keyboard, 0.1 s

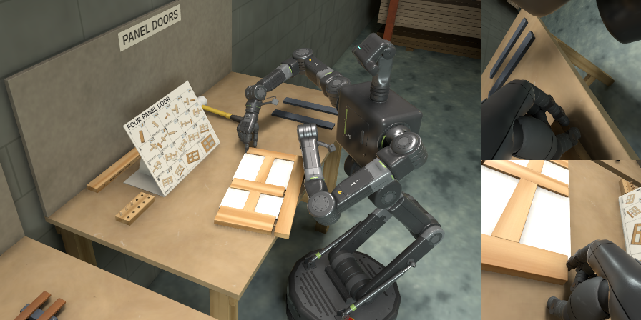R 67 1077 1677, 18 98 -13, -52 -2 -85, 21, tips 15 33 124, 10 95 126, 6 43 75, -10 40 66, -21 39 60. L 283 1080 1574, -18 98 11, -49 1 -87, 0, tips 27 -39 123, 20 -62 126, 6 -43 74, -10 -40 66, -21 -39 60. Base. Camera 1100, 1 57 82, 100 -1 0

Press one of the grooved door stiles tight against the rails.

R> d1 r1 s1 x18 thumb -1 -1 0 index 1 -4 -2 L> a1 w1 z5 thumb 0 1 0 index -1 -1 0
